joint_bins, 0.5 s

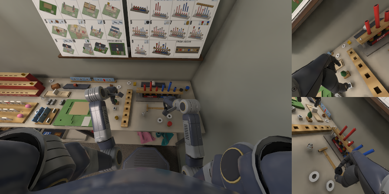R joints 27 -2 -32 115 11 -79 -19, 416 -126 104, 0 0 -100, 91 42 0, 12, tips 15 26 124, 15 63 125, 7 44 66, -10 41 58, -21 40 53. L joints -40 12 51 112 -2 -84 -14, 465 224 134, 0 0 -100, -100 -1 0, 39, tips 15 -9 124, 15 -84 126, 6 -43 75, -10 -40 66, -22 -40 59. Torso joints 651. Base. Camera 103 2 700, 56 2 -83, 3 -100 0

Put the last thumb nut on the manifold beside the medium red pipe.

84 214 91 88 148 113 197 0 128 128 128 128 128 128 128 129 126 127 129 128 128 129 127 128 128 128 128 128 128 128 106 128 128 128 128 128 128 128 128 128 128 128 128 128 128 128 128 128 128 128
